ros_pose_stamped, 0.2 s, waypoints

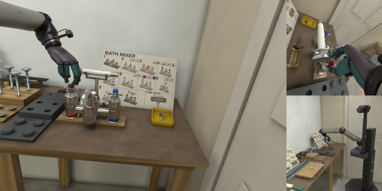R 589 163 175, 4 -5 -100, -22 -98 4, 31, tips 15 24 124, 23 70 126, 6 70 125, -10 40 66, -21 39 59. Base. Camera 35 -284 407, 90 23 -36, 29 -95 12
pose: {position: {x: 0.5886, y: 0.1626, z: 0.1751}, orientation: {x: 0.994, y: -0.108, z: 0.025, w: 0.024}}
gripper: {position: 0.0313}
thumb: {thumb_x: 0.0153, thumb_y: 0.0237, thumb_z: 0.1244}
index: {index_x: 0.0233, index_y: 0.0702, index_z: 0.1256}
middle: {middle_x: 0.0060, middle_y: 0.0697, middle_z: 0.1254}
ring: {ring_x: -0.0101, ring_y: 0.0404, ring_z: 0.0659}
little: {little_x: -0.0214, little_y: 0.0394, little_z: 0.0594}
base: {forward: 0.0000, left: 0.0000, turn_left: 0.000}

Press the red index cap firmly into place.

pose: {position: {x: 0.5888, y: 0.1630, z: 0.1653}, orientation: {x: 0.994, y: -0.108, z: 0.025, w: 0.024}}
gripper: {position: 0.0316}
thumb: {thumb_x: 0.0153, thumb_y: 0.0238, thumb_z: 0.1244}
index: {index_x: 0.0233, index_y: 0.0701, index_z: 0.1256}
middle: {middle_x: 0.0058, middle_y: 0.0707, middle_z: 0.1249}
ring: {ring_x: -0.0101, ring_y: 0.0405, ring_z: 0.0654}
little: {little_x: -0.0209, little_y: 0.0395, little_z: 0.0585}
base: {forward: 0.0001, left: -0.0001, turn_left: 0.000}
